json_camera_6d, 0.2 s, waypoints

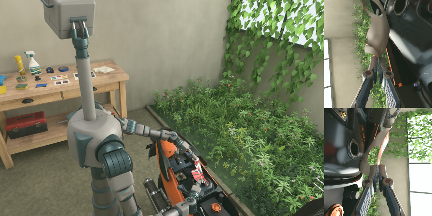R 228 463 1376, 35 -26 90, 19 -92 -35, 1. L 232 354 1559, 73 66 -16, -45 65 61, 1. Base. Camera 1332, 4 -86 -51
{"right": {"position": [0.228, 0.463, 1.376], "rotation": [-0.917, -0.294, 0.270, 0.193, -0.918, -0.345], "gripper": 0.001}, "left": {"position": [0.232, 0.354, 1.559], "rotation": [-0.513, 0.375, -0.772, -0.450, 0.648, 0.614], "gripper": 0.001}, "base": [0.000, 0.000, 0.000]}

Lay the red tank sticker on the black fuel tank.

{"right": {"position": [0.212, 0.482, 1.388], "rotation": [-0.919, -0.294, 0.263, 0.198, -0.920, -0.337], "gripper": 0.000}, "left": {"position": [0.216, 0.371, 1.568], "rotation": [-0.513, 0.380, -0.770, -0.503, 0.594, 0.628], "gripper": 0.000}, "base": [0.000, -0.001, 0.000]}
